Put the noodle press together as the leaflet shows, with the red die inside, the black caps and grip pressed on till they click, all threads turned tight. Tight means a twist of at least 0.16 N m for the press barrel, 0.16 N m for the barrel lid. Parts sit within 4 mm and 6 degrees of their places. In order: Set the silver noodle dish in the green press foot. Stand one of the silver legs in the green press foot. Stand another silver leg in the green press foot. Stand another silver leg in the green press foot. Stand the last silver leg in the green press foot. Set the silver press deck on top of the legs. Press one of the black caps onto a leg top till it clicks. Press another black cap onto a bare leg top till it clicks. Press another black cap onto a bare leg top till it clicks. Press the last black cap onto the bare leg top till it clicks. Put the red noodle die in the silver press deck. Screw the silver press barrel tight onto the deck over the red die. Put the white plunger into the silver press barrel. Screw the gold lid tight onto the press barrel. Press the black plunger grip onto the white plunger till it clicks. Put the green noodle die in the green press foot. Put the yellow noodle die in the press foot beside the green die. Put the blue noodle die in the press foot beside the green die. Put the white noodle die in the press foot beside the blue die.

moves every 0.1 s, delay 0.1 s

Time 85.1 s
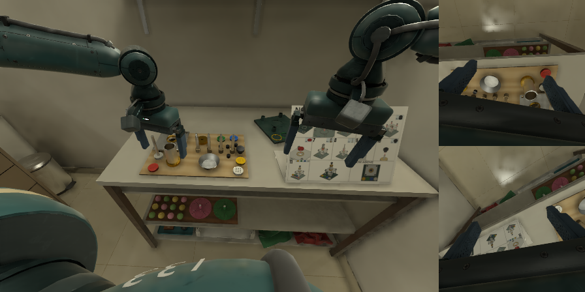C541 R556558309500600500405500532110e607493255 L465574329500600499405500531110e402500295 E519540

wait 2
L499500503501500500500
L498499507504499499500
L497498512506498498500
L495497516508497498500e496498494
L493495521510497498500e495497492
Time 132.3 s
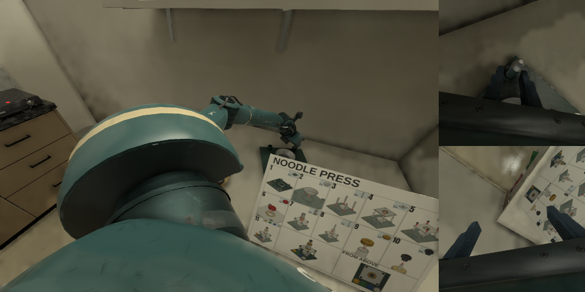C542 R600558244500600500460500592110e594492170 L600630399558577527543499410025e506558354 E566542

L500489500
L500477500
L500464500
L498455500500501500500
L488456496500503500500
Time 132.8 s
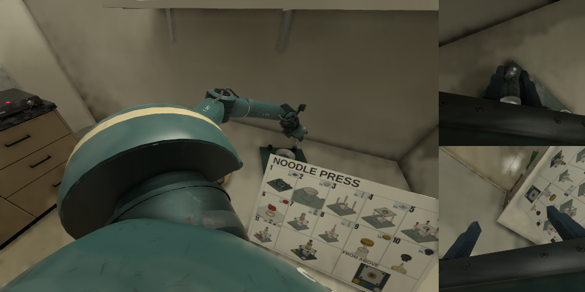C542 R600558244500600500460500592110e594492170 L600618399558577527543499410025e503554355 E566542

L476464492500507501507
L465478488501517502500
L459490484501527502500
L454498481501530502500
L451501480501530502500
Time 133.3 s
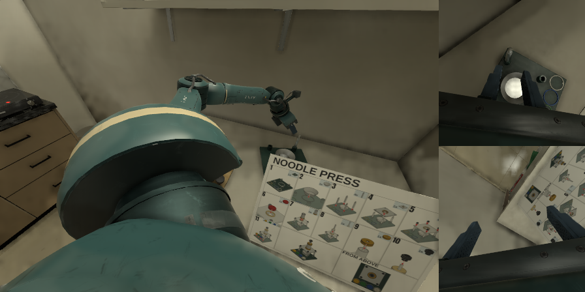C542 R600558244500600500460500592110e594492170 L584604393561578510515501401032e485546359 E566542

L448502480502529502500
L447502481502529502500
L447502481501529502500
L447502481501529502500
L446502481501529503500
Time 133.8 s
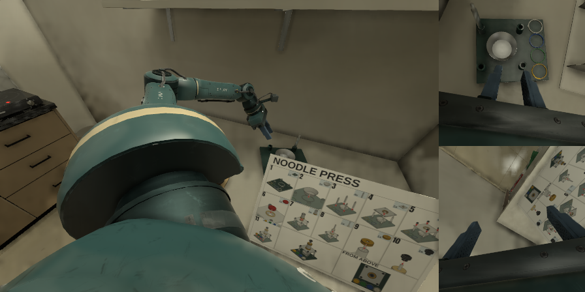C542 R600558244500600500460500592110e594492170 L556605383556581481463504407032e464541356 E566542

L445503481501528503500
L445503482501528502500
L444503482501529502500
L444502482501529503500e481493491
L444502483501528503500e481494490
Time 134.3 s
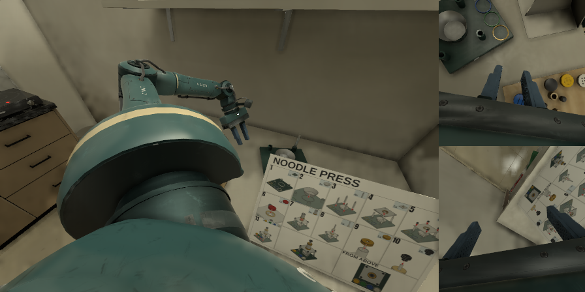C542 R600558244500600500460500592110e594492170 L527605373537584459422504438032e452535351 E566542

L444502484501528503500
L444503484501529503500
L446504484501530503500
L449504486501529503500
L456506489501524502500
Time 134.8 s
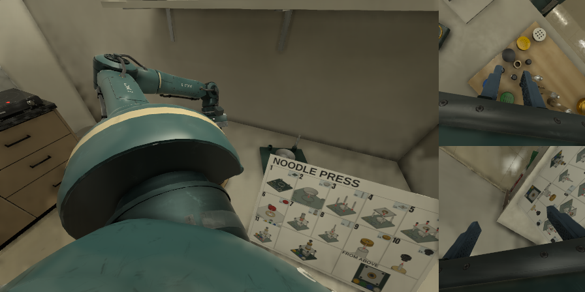C542 R600558244500600500460500592110e594492170 L497607364507586449401501487032e443530346 E566542

L466508492501517502500
L477510494501509501500
L487511496500503501500
L494508498
L499503500500500500500
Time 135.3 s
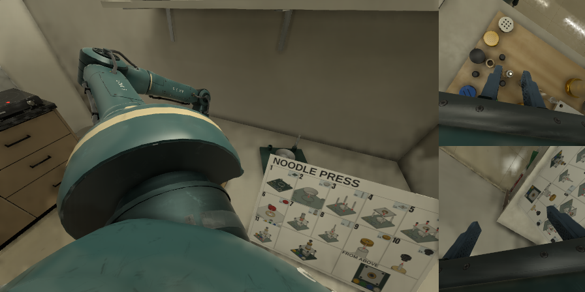C542 R600558244500600500460500592110e594492170 L483611360495586450400499508032e439527342 E566542

hold
hold
L500509500
L500519500
L500525500
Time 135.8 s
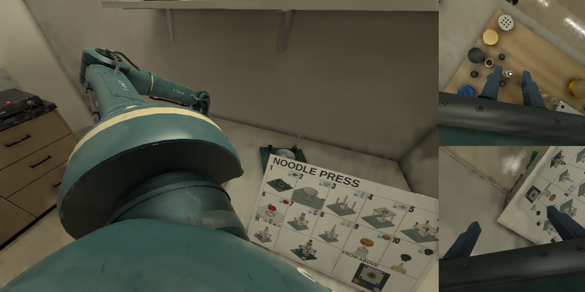C542 R600558244500600500460500592110e594492170 L483614360495586450400499508032e440527343 E566542

L500527500
L500527500
L500526501
L500522501
L500516500
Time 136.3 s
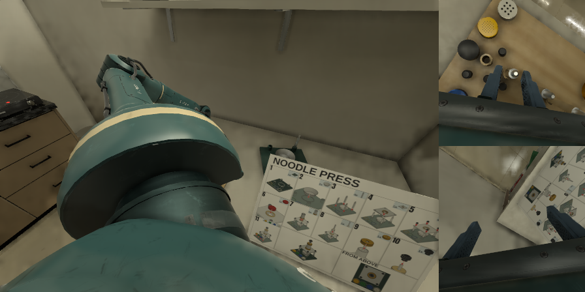C542 R600558244500600500460500592110e594492170 L483628360495586450400499508032e445531347 E566542

L500508500
hold
hold
L500500500500500500468
hold
hold
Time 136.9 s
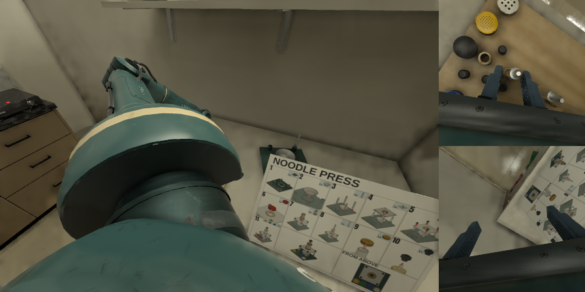C542 R600558244500600500460500592110e594492170 L483631360495586450400499508027e447533348 E566542

hold
hold
hold
hold
hold
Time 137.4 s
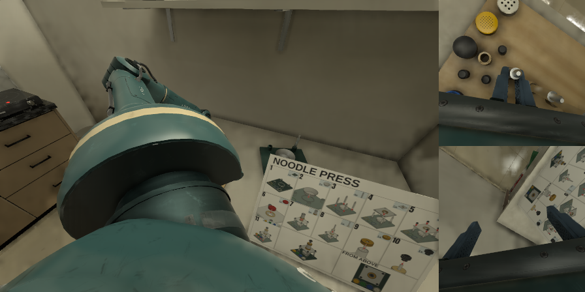C542 R600558244500600500460500592110e594492170 L483631360495586450400499508012e447533348 E566542

L501489500
L502477501e488494492
L510469504500498500500e489498493
L521468508500494500500e497499498
L531476513500484500500e504502503
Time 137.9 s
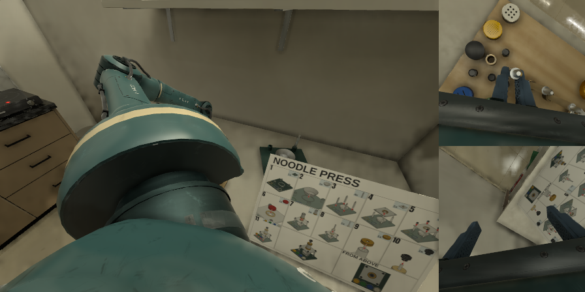C542 R600558244500600500460500592110e594492170 L486621362496587450400499506012e444531346 E566542

L538488516499474500500
L546495519500470499500
L551498522500469499500
L552499523500470500500
L552499524500470500500
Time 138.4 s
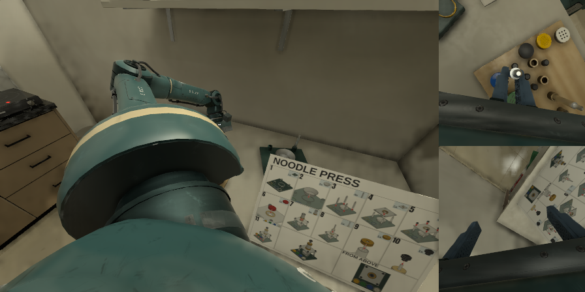C542 R600558244500600500460500592110e594492170 L510616372520586454409499458012e449534350 E566542

L552499524501470500500
L552500525501470500500
L552500525500470499500
L552500525500470499500
L551499526501470500500
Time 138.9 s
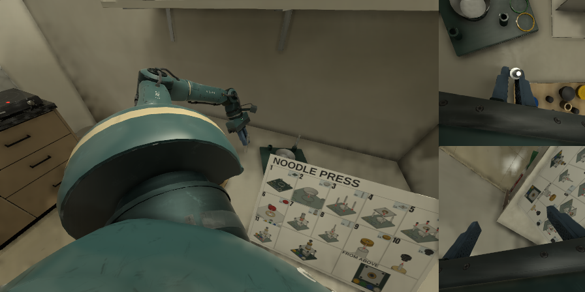C542 R600558244500600500460500592110e594492170 L538616385541586471445498416012e461540355 E566542

L549500526501470500500
L547501525501469500500
L543502523501469500500e528504505
L535504519501475500500
L527506515501482500500
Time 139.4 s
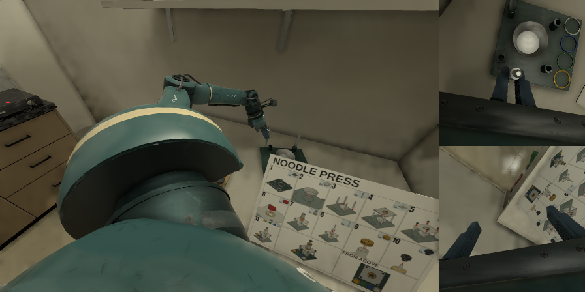C542 R600558244500600500460500592110e594492170 L563617398550587498497499400012e475545358 E566542

L518511510500490500500
L512511506
L505508503
hold
hold
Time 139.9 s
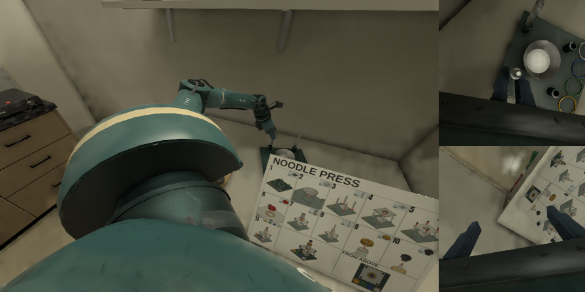C542 R600558244500600500460500592110e594492170 L570621402550587504510499400012e485548358 E566542

hold
L500501500
L500503500
L500504500
L500505500
L500505500
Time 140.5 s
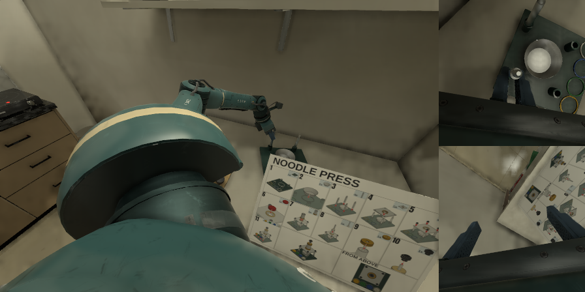C542 R600558244500600500460500592110e594492170 L570622402550587504510499400012e485549358 E566542

L500506500
L500506500
L500507499
L500506499
L500505499
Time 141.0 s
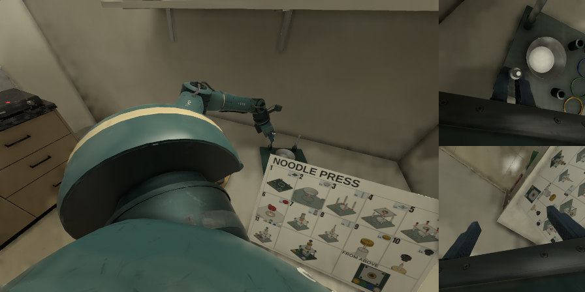C542 R600558244500600500460500592110e594492170 L570626402550587504510499400012e486550358 E566542

L501506499
L501506499
L500506499
L500505499
L500505499
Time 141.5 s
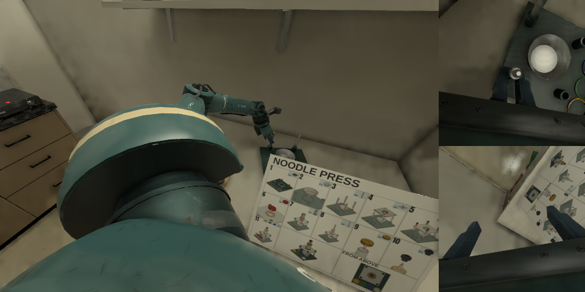C542 R600558244500600500460500592110e594492170 L570629402550587504510499400012e487552358 E566542

hold
hold
L500500499500500500514
hold
L500500501
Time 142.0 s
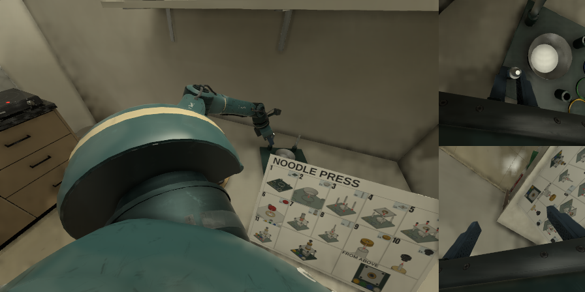C542 R600558244500600500460500592110e594492170 L570630401550587504510500400021e487552358 E566542

L500500501
hold
hold
hold
hold
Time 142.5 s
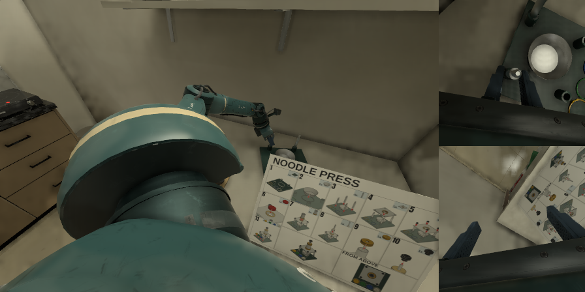C542 R600558244500600500460500592110e594492170 L570630402550587504510499400026e487552358 E566542

hold
L500489500
L500475500
L500461500
L497454499500501500500
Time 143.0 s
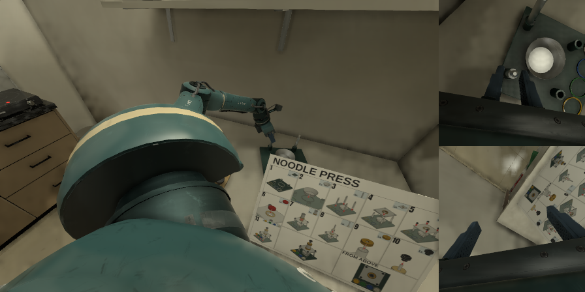C542 R600558244500600500460500592110e594492170 L570623402550587504510499400026e486550358 E566542

L485456495500504500500
L472465490500509500506
L460479485499518500500
L452491481499526500500
L448499480500528500500
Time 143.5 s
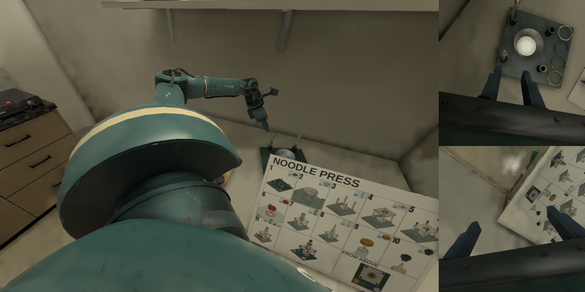C542 R600558244500600500460500592110e594492170 L557605397550587495491499400032e471542358 E566542

L447501479500527500500
L446502479499526500500
L446502479499526500500
L446503480499526500500e475493489
L445503480500526501500e476494488
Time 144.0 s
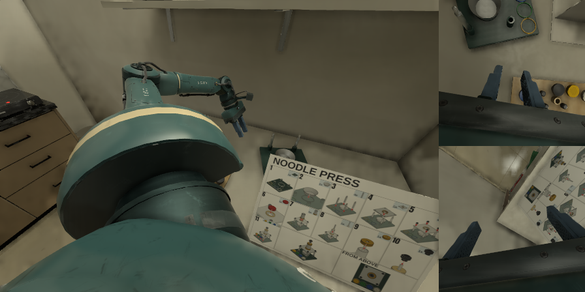C542 R600558244500600500460500592110e594492170 L528605386541587472445499417032e454537352 E566542

L444502480500525500500e476495487
L444502480499525500500
L445503481499525501500
L445503481500526501500
L444503482500527500500
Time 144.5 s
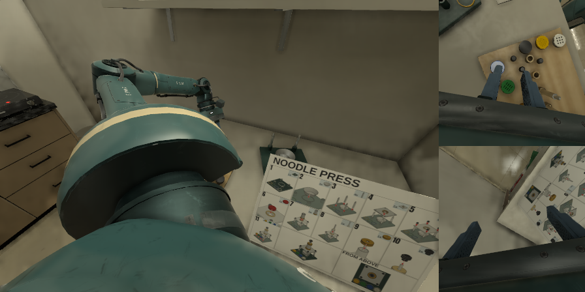C542 R600558244500600500460500592110e594492170 L498606375524587456413499450032e441533345 E566542

L446503482499527500500
L453506485499523501500
L463508489500518501500e490498491
L475511492500511500500
L486512495
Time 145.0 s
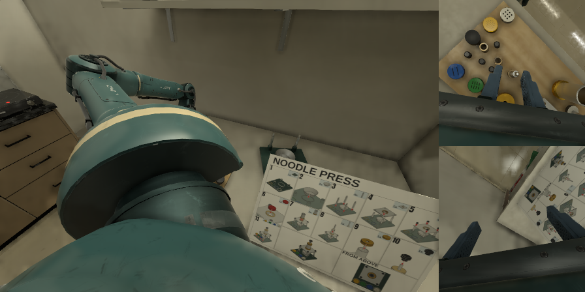C542 R600558244500600500460500592110e594492170 L473609367504586450401499489032e434529338 E566542

L493508498
hold
hold
hold
L501509501
L501519501
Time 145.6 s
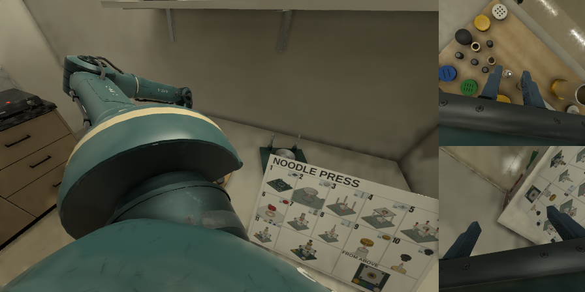C542 R600558244500600500460500592110e594492170 L471612366504586449400499491032e433529337 E566542

L501525500
L500527500
L500527500501499500500
L500526501
L500522501
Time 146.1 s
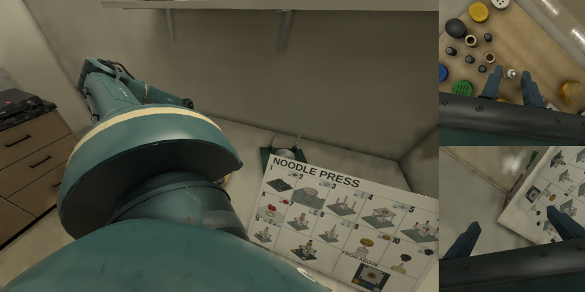C542 R600558244500600500460500592110e594492170 L471624366504586450400499490032e438532342 E566542

L500516500
L500508500
L500502500
hold
L500500500500500501468
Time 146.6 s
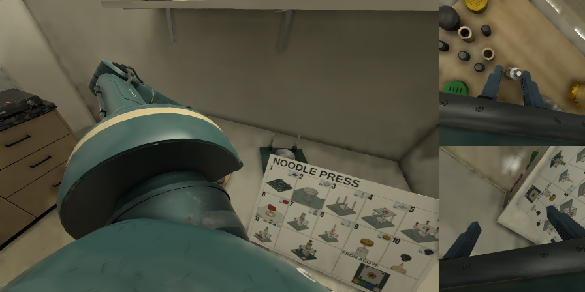C542 R600558244500600500460500592110e594492170 L471631366504586450401499490032e441534345 E566542

hold
hold
hold
hold
hold
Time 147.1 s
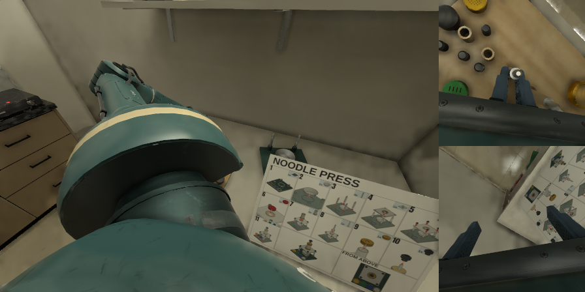C542 R600558244500600500460500592110e594492170 L471631366503586450401498490013e441534345 E566542

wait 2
L500488500
L502476500
L513469499500499499500
L527468499500496500500e493498494
L541476500499491500500
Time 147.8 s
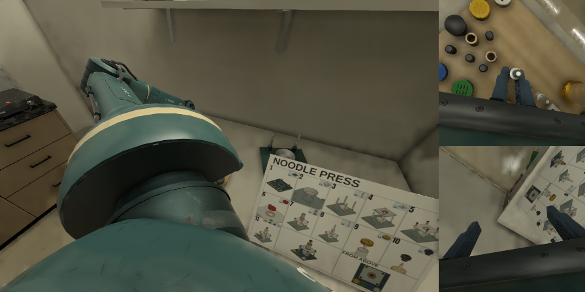C542 R600558244500600500460500592110e594492170 L473623366504587450401499489012e438532342 E566542

L551487501499486500500
L557495500500485499500
L558499500500486499500
L557500500500487500500
L557500501500486500500
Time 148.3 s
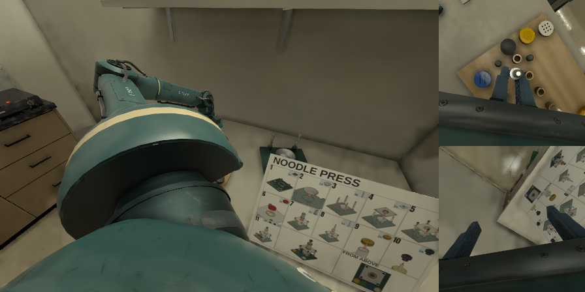C542 R600558244500600500460500592110e594492170 L500616366515587452405498468012e443534346 E566542

L556500501500486499500
L556499501500486499500
L557499501500487500500
L557500501501487500500
L557500501501486499500
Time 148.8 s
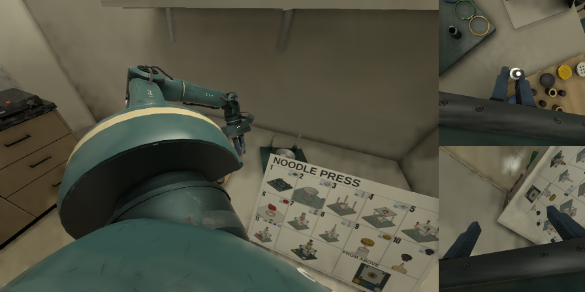C542 R600558244500600500460500592110e594492170 L530616367526587457416498445012e457539354 E566542

L556499501500486499500e533507510
L556499501500486500500e535504508
L556499501501487500500
L556500501501487500500
L556499502500486499500
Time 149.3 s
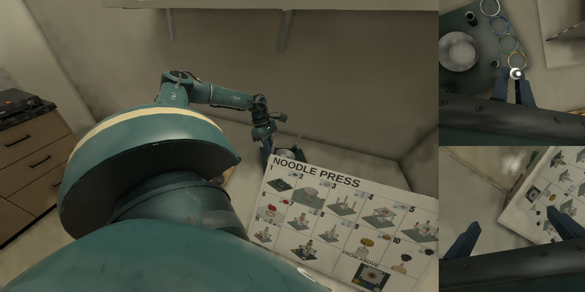C542 R600558244500600500460500592110e594492170 L561616367536587466433498426012e476543358 E566542

L556500502500486499500
L554502501500486500500
L548504501501487500500
L539507501501489500500
L526510501500494500500
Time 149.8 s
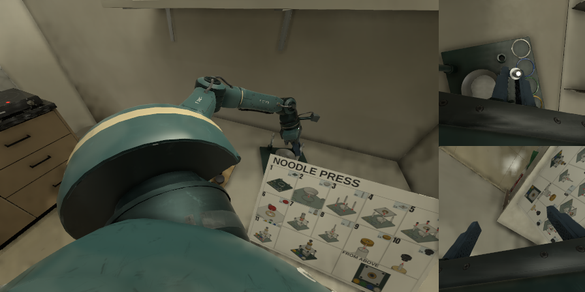C542 R600558244500600500460500592110e594492170 L590617368543587476453499411012e498547358 E566542

L514512501
L506508501
hold
hold
hold
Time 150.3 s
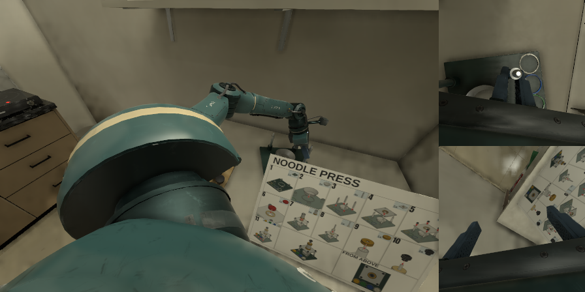C542 R600558244500600500460500592110e594492170 L598621368545587478458499409012e507550355 E566542

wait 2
L500502500
L500505500
L500506499
L499506500
L500505500
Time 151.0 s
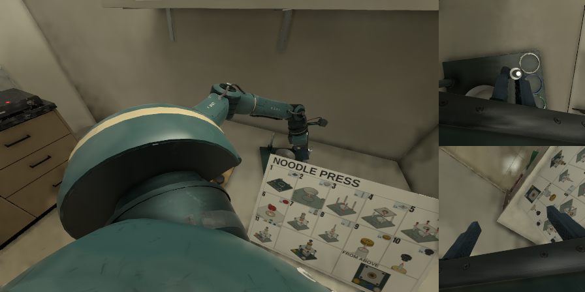C542 R600558244500600500460500592110e594492170 L598622368545587478458499409012e507551355 E566542

L500505500500499499500
L500506500
L500508499500500500500
L500506499
L500505499
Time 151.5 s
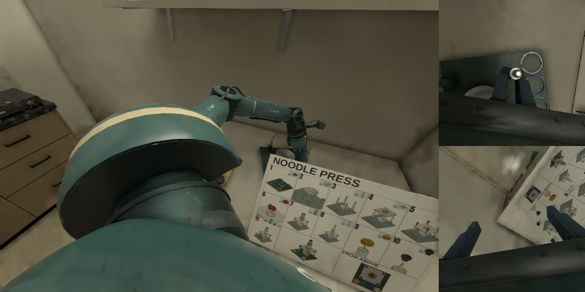C542 R600558244500600500460500592110e594492170 L598626368545587479459499409012e507552355 E566542

L500506499
L500506499
L500506499
L500505499
L500505499
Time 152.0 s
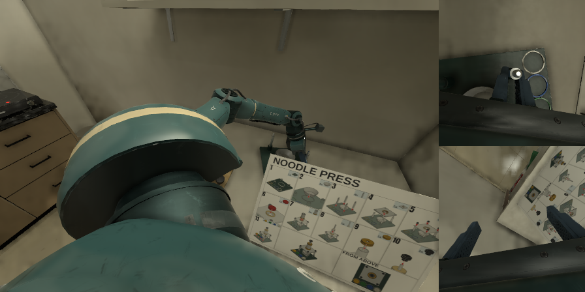C542 R600558244500600500460500592110e594492170 L598629368545587479459500409012e508554354 E566542

hold
hold
L500501499499500500513
hold
hold
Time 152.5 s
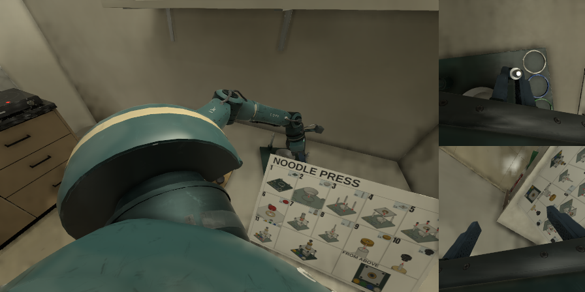C542 R600558244500600500460500592110e594492170 L598630368545587479459500409015e508554354 E566542

L499499501500500500500
hold
L500500501
hold
hold
